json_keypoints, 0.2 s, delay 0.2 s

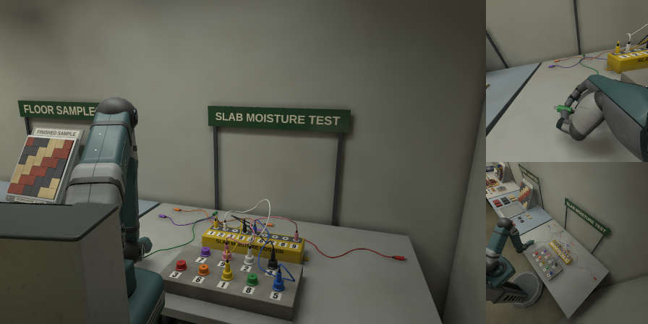R 487 147 35, 41 67 -63, 85 -53 -1, 3, tips 18 33 107, 18 57 108, 6 45 63. Base. Camera -420 -315 597, 96 9 -25, 9 -100 0
{"arm": {"points": [438.5, 67.4, 110.4, 477.7, 153.4, 35.5, 496.9, 141.3, 35.2], "thumb": [17.5, 33.2, 107.1], "index": [18.3, 56.8, 108.4], "middle": [6.3, 45.1, 63.4]}, "base": [0.0, 0.0, 0.000]}

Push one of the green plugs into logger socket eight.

{"arm": {"points": [483.5, 49.5, 198.3, 530.2, 131.8, 123.8, 546.4, 120.1, 123.8], "thumb": [18.4, 46.4, 99.7], "index": [21.3, 42.8, 99.4], "middle": [6.3, 45.1, 62.4]}}
